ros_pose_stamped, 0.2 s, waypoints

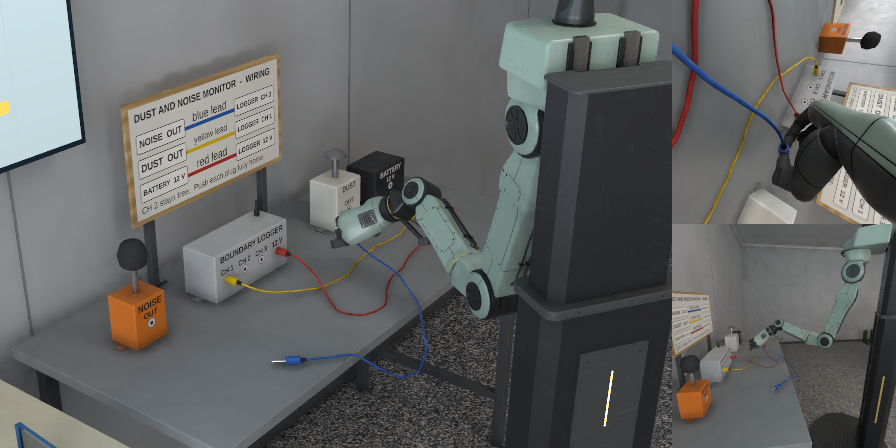R 707 116 82, 83 -6 -55, -4 98 -18, 3, tips 22 40 128, 25 70 131, 8 54 75, -14 52 68. Base. Camera -1298 892 1120, 85 -31 -42, -35 -94 0
pose: {position: {x: 0.7070, y: 0.1157, z: 0.0817}, orientation: {x: -0.061, y: 0.878, z: -0.068, w: 0.470}}
gripper: {position: 0.0031}
thumb: {thumb_x: 0.0219, thumb_y: 0.0398, thumb_z: 0.1283}
index: {index_x: 0.0251, index_y: 0.0699, index_z: 0.1310}
middle: {middle_x: 0.0080, middle_y: 0.0542, middle_z: 0.0752}
ring: {ring_x: -0.0136, ring_y: 0.0522, ring_z: 0.0676}
base: {forward: 0.0000, left: 0.0000, turn_left: 0.000}

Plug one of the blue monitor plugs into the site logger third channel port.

pose: {position: {x: 0.6954, y: 0.1668, z: 0.0847}, orientation: {x: -0.132, y: 0.872, z: -0.044, w: 0.469}}
gripper: {position: 0.0000}
thumb: {thumb_x: 0.0253, thumb_y: 0.0607, thumb_z: 0.1172}
index: {index_x: 0.0283, index_y: 0.0498, index_z: 0.1179}
middle: {middle_x: 0.0081, middle_y: 0.0542, middle_z: 0.0752}
ring: {ring_x: -0.0136, ring_y: 0.0516, ring_z: 0.0676}
base: {forward: 0.0004, left: 0.0000, turn_left: -0.001}
